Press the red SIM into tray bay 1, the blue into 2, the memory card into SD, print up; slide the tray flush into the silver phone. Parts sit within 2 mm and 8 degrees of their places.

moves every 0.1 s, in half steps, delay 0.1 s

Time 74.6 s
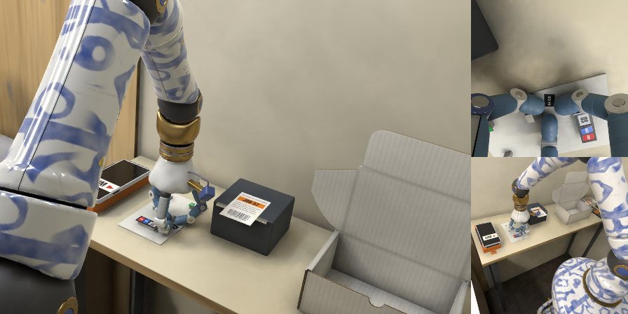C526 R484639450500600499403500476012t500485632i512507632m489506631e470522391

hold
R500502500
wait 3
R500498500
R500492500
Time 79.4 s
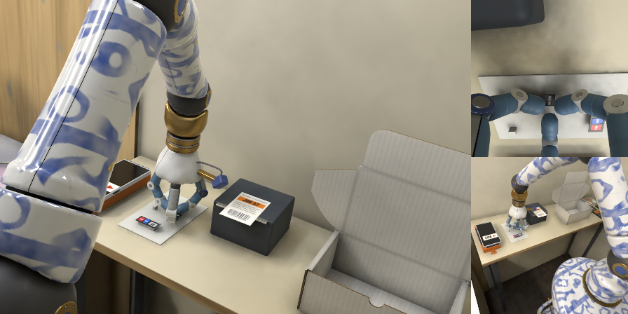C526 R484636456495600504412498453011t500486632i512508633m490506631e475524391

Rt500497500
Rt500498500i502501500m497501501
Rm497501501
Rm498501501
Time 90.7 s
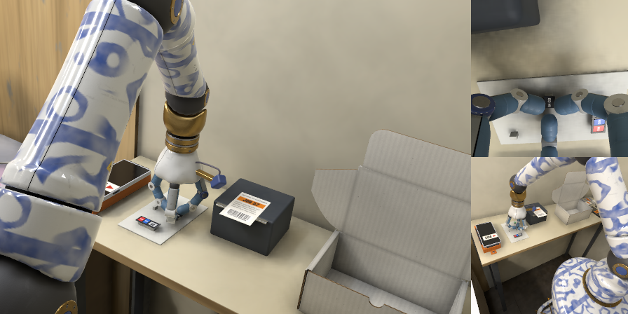C526 R484637456497600501410498457012t500486632i512507632m488507632e474524392

hold
hold
Rt500500501i500500501m500500501
Rt500501500i499500500m501499500
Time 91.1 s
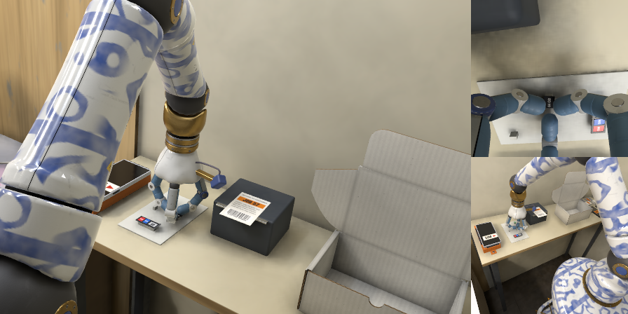C526 R484637456497600501410498457011t500486632i512507631m489507632e474524392

hold
Ri500500501m500500501
Rm499500501
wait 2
R500498500
R500496500
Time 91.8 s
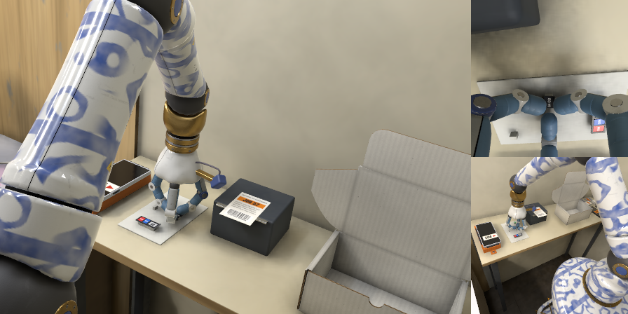C526 R484637456497600501410498457010t500487632i512507633m488506633e474524392

R500494500
R500494500
hold
hold
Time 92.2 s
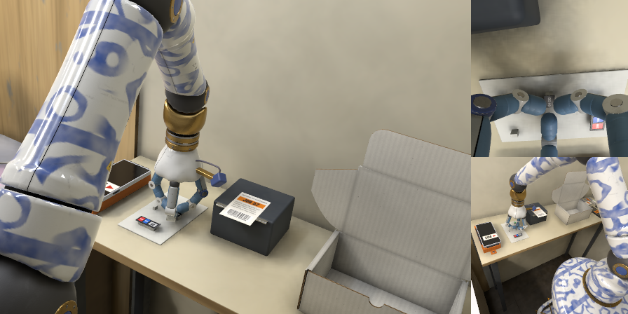C526 R484636456497600501410498457010t500487632i512507633m488506633e474524392

hold
R495494494
R487490486500496500500
R476488478500494500500
R469490473500492500500
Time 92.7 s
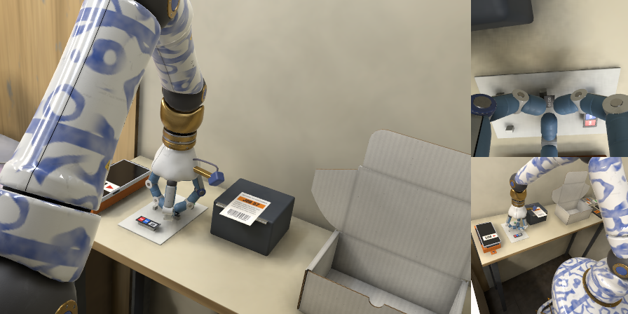C526 R482634454497600501411498455010t500487632i512507633m488506633e473522390

R465492468500490500500
R466496467500490500500
R474502475500492500500
R483506484
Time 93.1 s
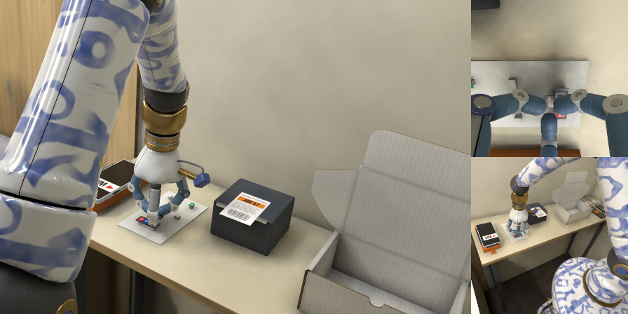C526 R475633447497600502414498449010t500487632i512507633m488506633e470518385

R489504492498498501500
hold
R500500500
hold
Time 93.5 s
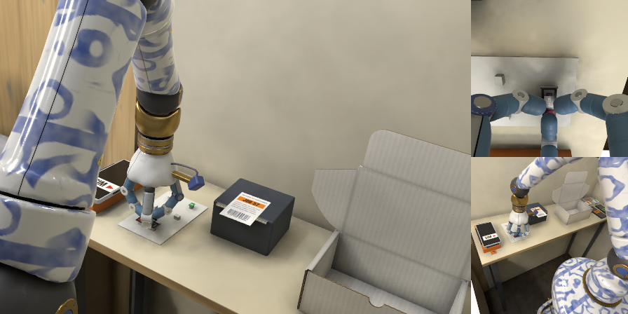C526 R474634446497600501414498448010t500487632i512507633m488506633e470518385

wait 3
R502502499
R501506497
hold
R500504500
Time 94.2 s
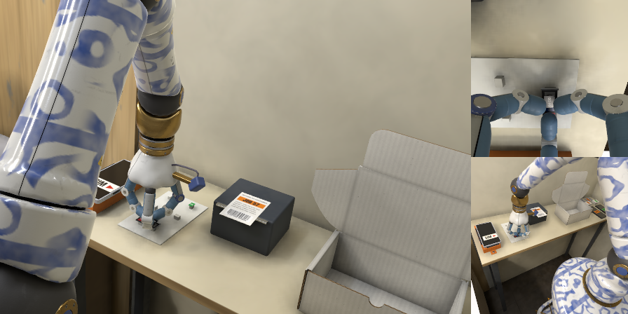C526 R474635446497600501414498448010t500487632i512507633m488506633e470518385

hold
hold
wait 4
R500502500
hold
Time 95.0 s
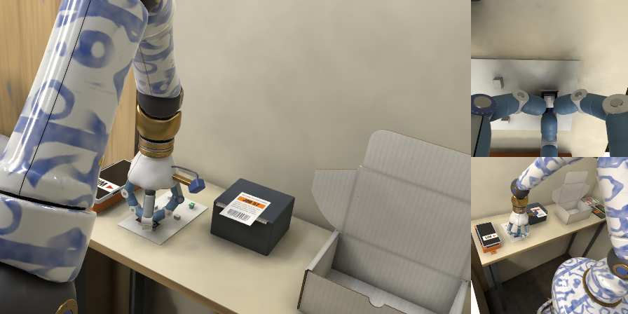C526 R474635446497600501414498448010t500487632i512507633m488506633e470518386

hold
hold
hold
hold
Rt500494501i505503500m495503500
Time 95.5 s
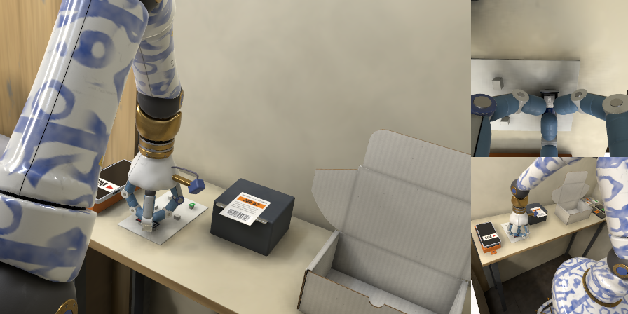C526 R474636446497600501414498448010t500487632i512507633m488506633e470518386

R497500499t500489501i509505500m491506500
R498498501
R498496501
R504496498501500502500
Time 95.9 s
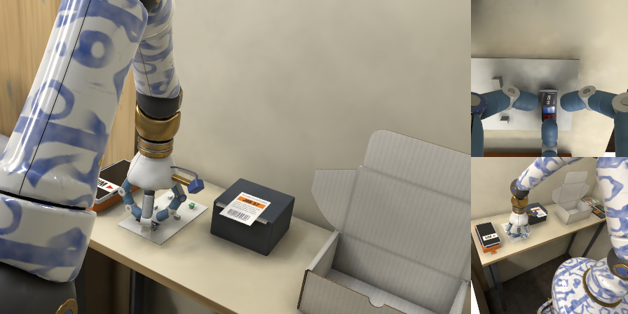C526 R474635446497600501414498448030t500477633i520511633m480512633e470518386

R510496493502500504500
R519498489503500505500
R524500486504502505500e512494488
R523502489504502505500e509496491
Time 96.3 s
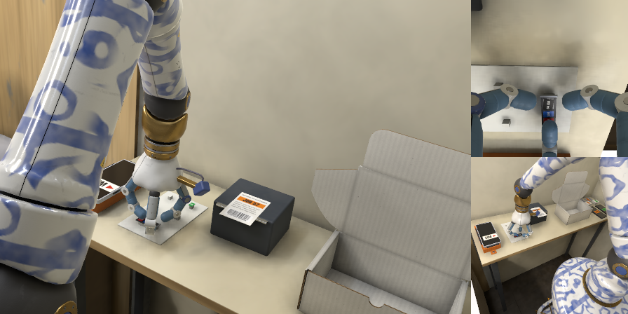C526 R477635444494600503414496449032t500476633i520512633m479512633e472517384

R518502491
hold
R504500498
hold
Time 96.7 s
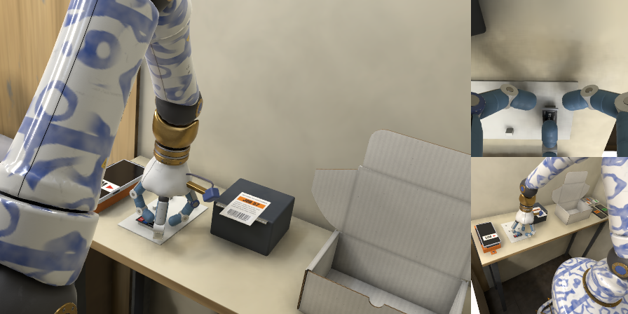C526 R479635443493600504414496449032t500476633i520512633m479512633e474517383

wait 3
R501502497
R501506497
R500506500
hold
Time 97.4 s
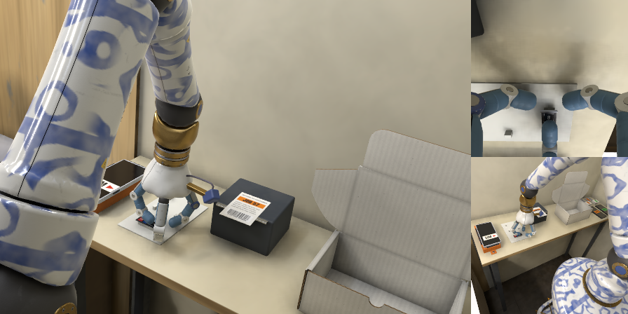C526 R479636443493600504414496449032t500476633i520512633m480512633e474517383

R500500500500496500500
R501500502500490500500
R501500502500484500500
R501500502500482500500
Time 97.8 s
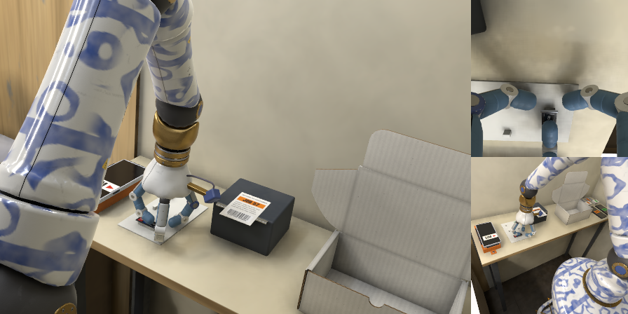C526 R479636443492600503418496443031t500476633i520512633m480512632e474517383

R501500502500486500500m499500500
hold
hold
hold
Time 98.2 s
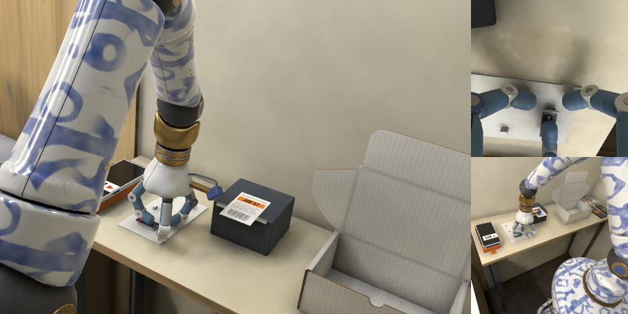C526 R479636444492600503421496438032t500476633i520512633m479512632e475518384

R500502500500502500500
R499504498500506500500
R499504498m500500501
R500504500
hold
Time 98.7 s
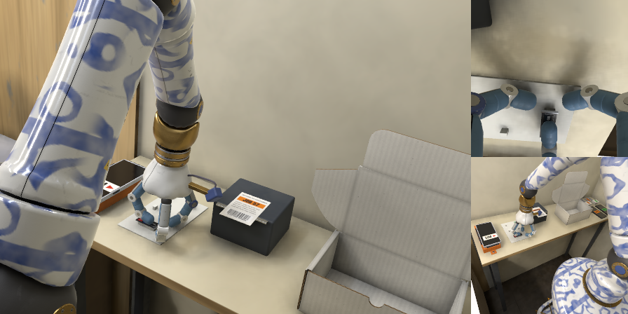C526 R479637443492600503420495440031t500476633i520512633m480511632e475518384

R502504499
Rm499500502
hold
R500504500m499501503
hold
Rm498501503
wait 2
Rm497502503
hold
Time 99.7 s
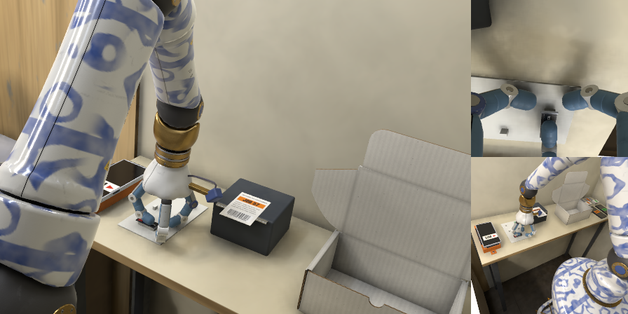C526 R479637443492600503420495440031t500476633i520512633m480511632e475518384

hold
Rm497502504
R500500500
R500492500
R500488500500506500500t500501500i499499500m499501502
R498488501497518499500
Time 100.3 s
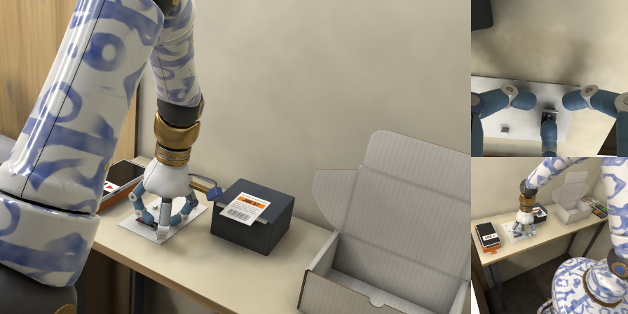C526 R479635443492600503419495442032t500476633i520512633m478512635e475517383

R498490501496534497500m502499498
R496492502496550497500
R495494503496558497500
R493494503496562497500
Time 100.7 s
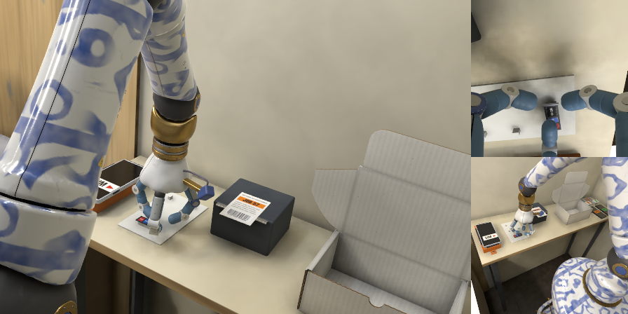C526 R479634444495600503404496471030t500477633i519511633m480512633e471516383

R491494504496562497500
R489496505495562498500
R489498505495562498500
R491500504496562495500
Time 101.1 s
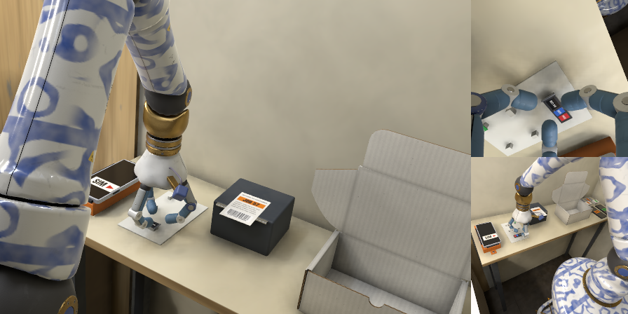C526 R477633445498600501401497517030t500477633i519511633m480512633e465516384

R491498504496556497500
R493500503496544497500
R496500502497528499500
R498500501500514500500
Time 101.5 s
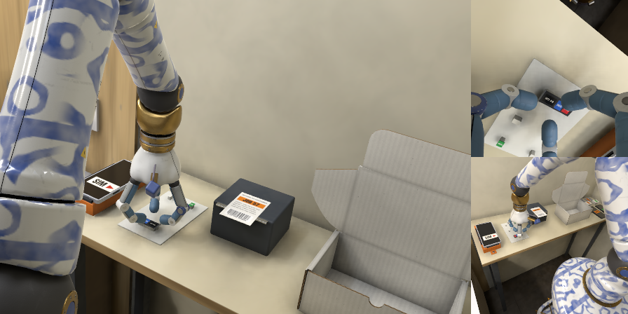C526 R475633445500600499412500548030t500477633i519511633m480512633e461517386

R500498500500504500500
hold
R500500500
R500506500
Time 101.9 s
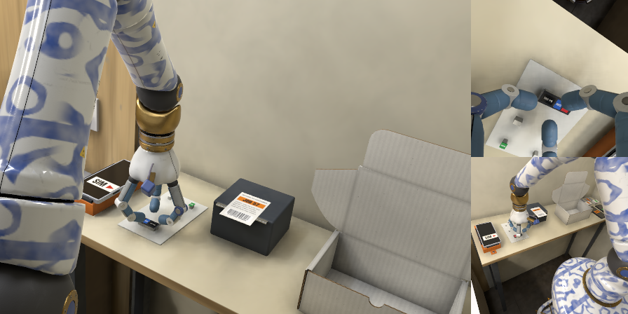C526 R475633445500600499413501549030t500477633i519511633m480512633e461517386

R503514501e494506510
R503518501500498500500
R500516500
R499510498
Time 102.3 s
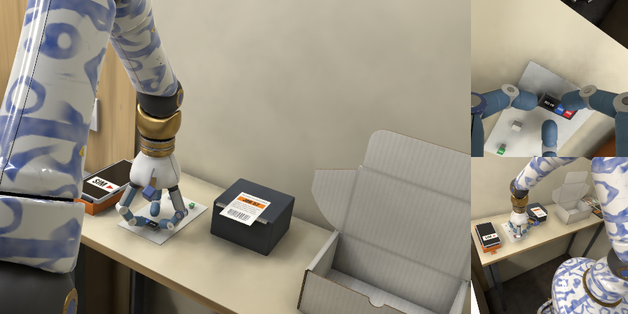C526 R476636446500600499413501548030t500477633i519511633m480512633e461519388

hold
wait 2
Rt500505500i495497500m505497500
hold
Rt500504499i495497499m505497499
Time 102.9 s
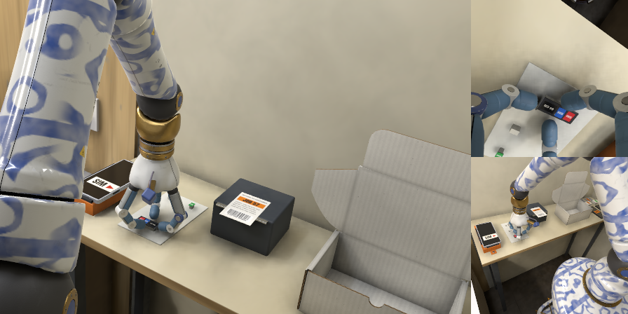C526 R476636445500600499413500548025t500480633i517510633m482510633e461519388

Rt500504499i496498499m504498499
Rt500500499i499499499m502499499
Rt500501499i496498498m504498498
Rt500503498i494497496m507496496
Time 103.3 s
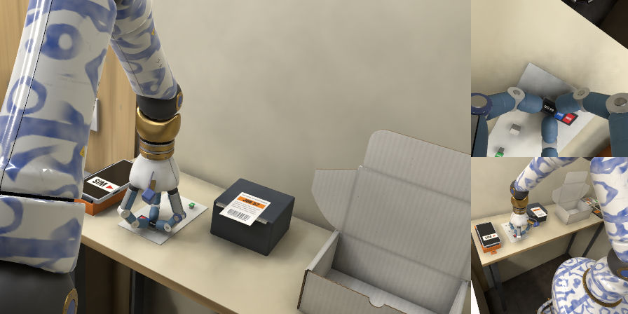C526 R476636445500600499413500548018t500483632i514508633m485508633e461519388

Rt500504497i493497495m507496495
hold
hold
R499500498t500504498
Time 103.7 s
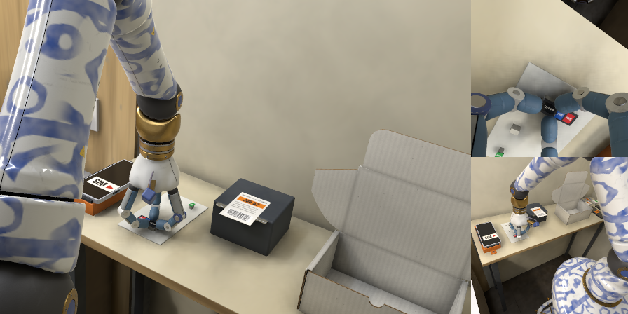C526 R476636445500600499413500548017t500483632i514507632m486508632e461519388

R500500496
R500498496
hold
R500500500
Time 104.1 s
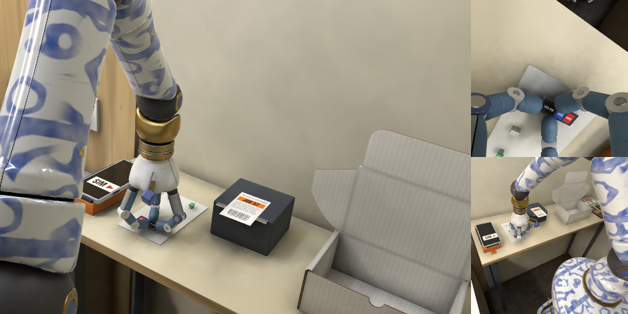C526 R476636445500600499413500548017t500483632i514507632m486508632e461518388

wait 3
Rt500502499i496499498m503498498
Rt500501500i499500500m501500500
Rt500499500i501501500m499501500
Rt500498500i502501500m498501500
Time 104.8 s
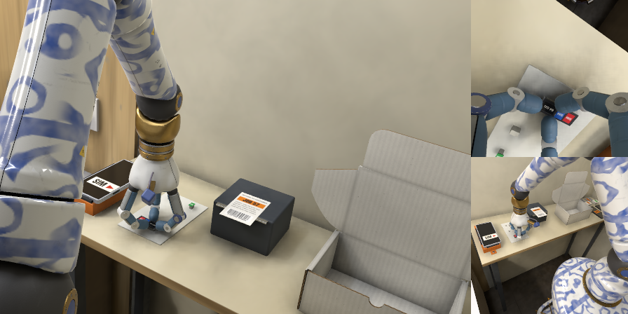C526 R475636445500600499413500548018t500483632i515507632m486508633e461518388

Rt500497500i503501500m497501500
Ri503502500m498501500
Rm498501500
Rm499501500
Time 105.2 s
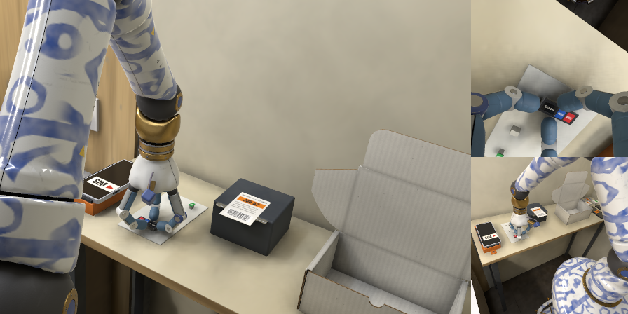C526 R475636445500600499413500548024t500480632i518509632m483509632e461518388

Rt500496500i503503500m497503500
Rm497502500
hold
hold
hold
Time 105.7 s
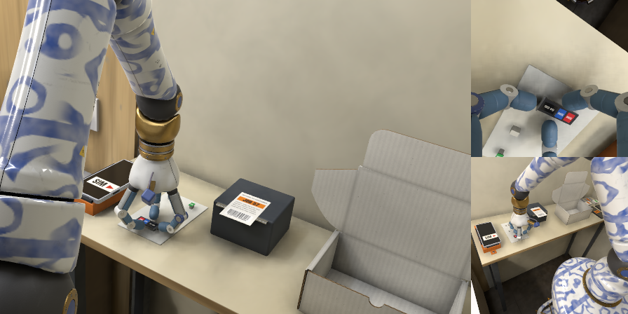C526 R475636445500600499413500548031t500476633i521512632m480512633e461518388

Rt500500501
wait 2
R500494500
R499490498502502499500
R497490499502508499500
R495494498502516499500
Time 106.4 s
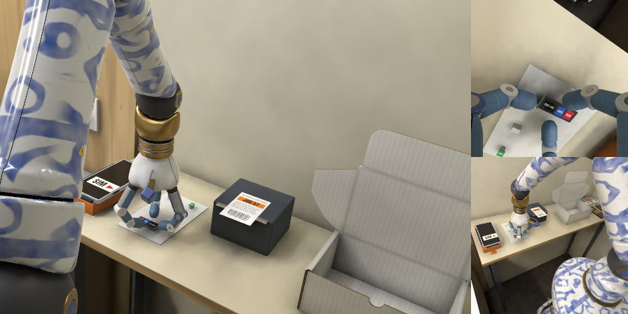C526 R475635445500600500414500551031t500476633i521512632m480512633e460518387

R493496499504524500500
R489498496506532499500
R487500495506536499500
R487502495505538497500
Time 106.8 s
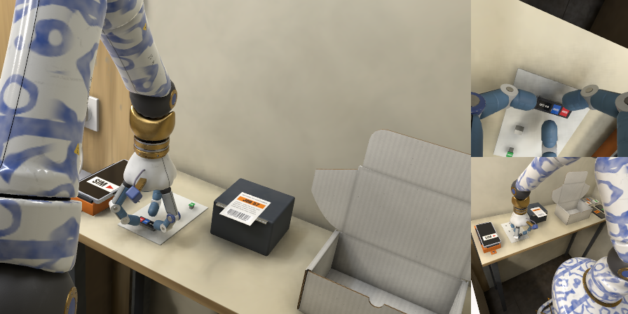C526 R473635444501600503427499568031t500476633i521512632m480512633e457516385

R487502495505536497500
R488502497506534499500
R490504498506528499500
R495504498504522498500
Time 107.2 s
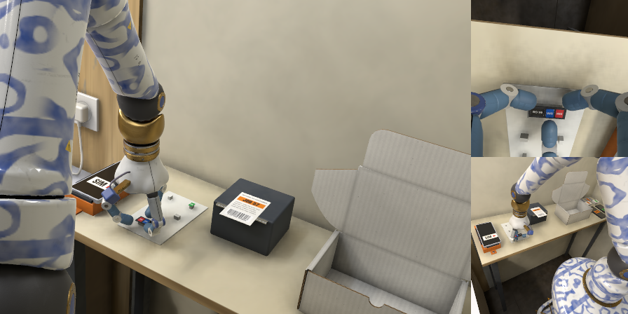C526 R471635444504600507445496584031t500476633i521512632m480512633e454515384

R497502499502512499500
hold
hold
R500500500
R500502500
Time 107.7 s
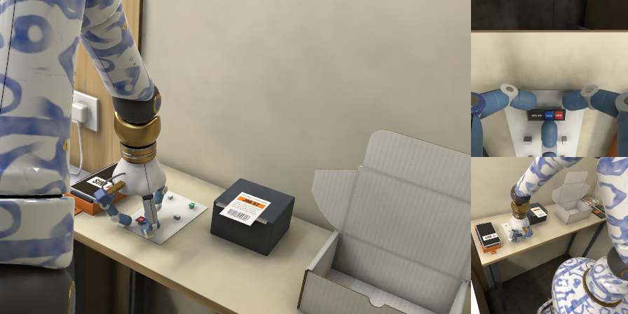C526 R471636444505600508450496587031t500476633i521512632m480512633e453515384

R502504499
R502506499
R500506500
R500504500
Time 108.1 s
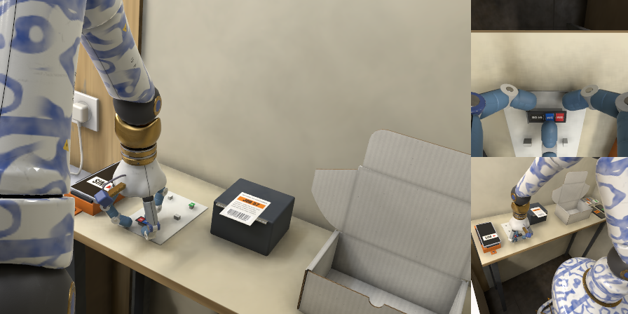C526 R471637444505600508450496586031t500476633i521512632m480511632e453516384

hold
R499502498500504500500
R499502498500508500500m499501502
R498500501500508500500
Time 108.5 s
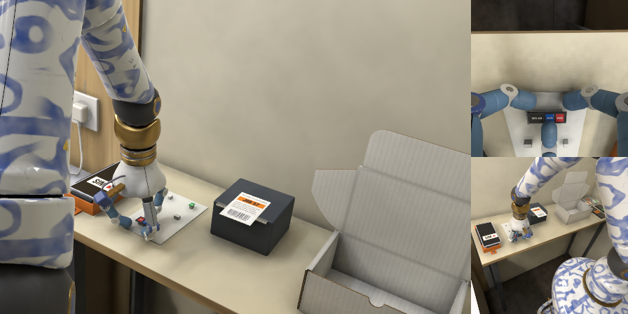C526 R471637444505600508452496588031t500476633i521512632m480511632e452516384

R498502501498508501500
R500502500
hold
R502502499500500500500
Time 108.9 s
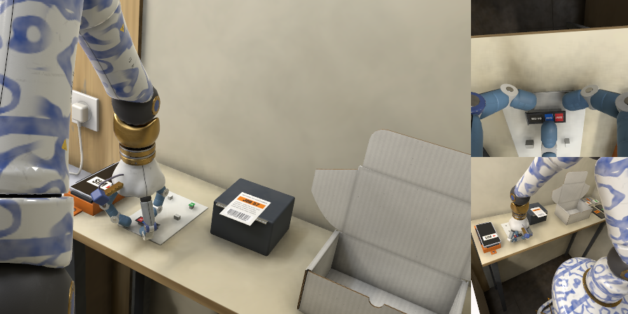C526 R470637444505600507455496589031t500476633i521512632m480512632e452516384

Rm499502502
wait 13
R500496500
R500488500t500501500m500500501
R502488499498494501500t500503498i497498498m504498498
R504492500498486501500t500501500i499500500m501499499
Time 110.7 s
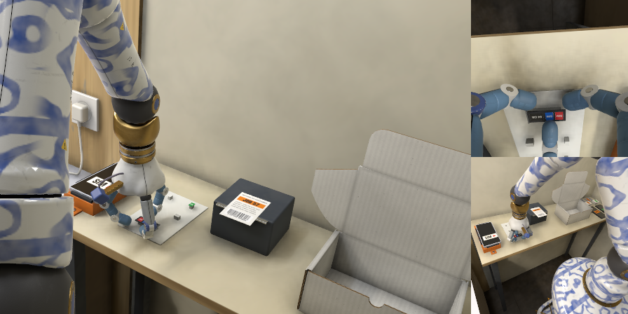C526 R470635444505600507455496589031t500477633i521512632m479512634e452515383

R508496503496478502500
R508496503496472502500
R511496504496468500500
R511498504496468500500
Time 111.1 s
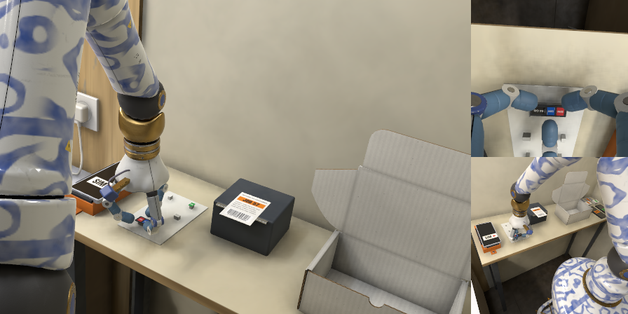C526 R472634444503600505440497580029t500477633i519511632m480512632e455516384

R512500503495468503500
R512500503495468503500
R512500503494468501500
R510500502496470500500
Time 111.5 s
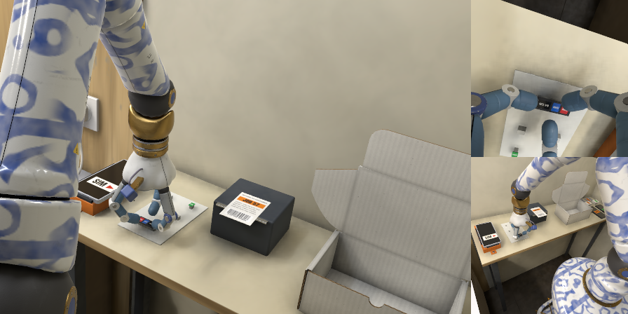C526 R474634445501600502423500564030t500477633i519511632m480512632e459517386

R506502504496476502500
R505502502498482501500
R503502501498490501500
R502500499500496500500
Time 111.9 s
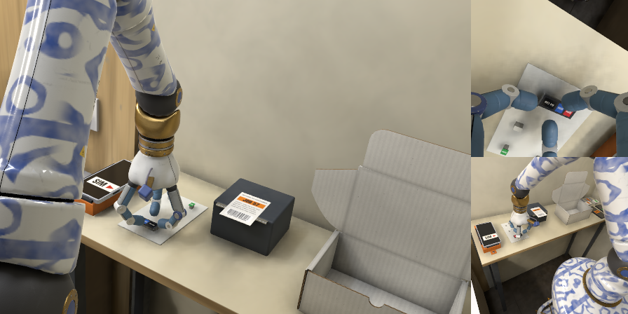C526 R476635445500600500414500550030t500477633i519511632m480512632e461518387

hold
hold
R498502501
R496506502
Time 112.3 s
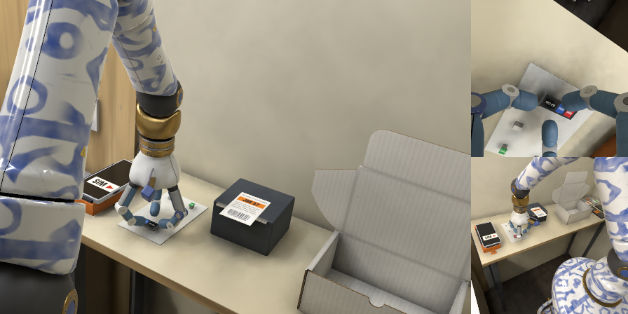C526 R476635445500600500413500550030t500477633i519511632m480512632e461518387

R498508501
R500508500
R500506500
hold
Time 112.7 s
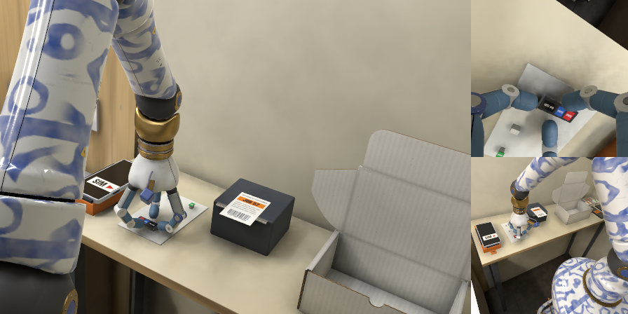C526 R475636445500600500413500550030t500477633i519511632m480512632e461518388

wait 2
Rt500504500i496498500m504497500
hold
Rt500504500i496497500m504497500
Rt500504500i496497500m504498500
